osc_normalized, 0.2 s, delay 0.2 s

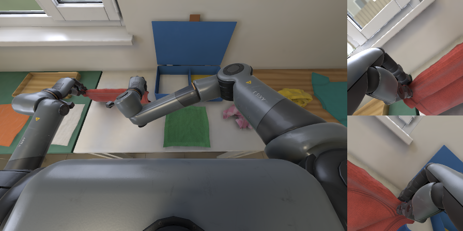R 506 175 152, 41 0 -91, 91 1 41, 0, tips 16 36 124, 24 52 125, 6 54 126, -13 47 121. L 499 465 152, 40 1 -92, -92 -1 -40, 0, tips 16 -39 124, 24 -54 126, 6 -53 125, -13 -48 121. Base. Head 0 63. Camera 113 0 625, 45 0 -89, 0 -100 0

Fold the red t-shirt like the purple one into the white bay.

[-0.003, 0.003, -0.013, 0.001, -0.109, 0.001, 1.00, 0.000, 0.000, 0.000, 0.000, 0.000, 0.000, 0.000, 0.000, 0.000, 0.000, 0.000, 0.000, -0.008, 0.001, -0.016, -0.001, -0.110, 0.000, 1.00, 0.000, 0.000, 0.000, 0.000, 0.000, 0.000, 0.000, 0.000, 0.000, 0.000, 0.000, 0.000, 0.000, 0.000, 0.000, 0.000, 0.000]
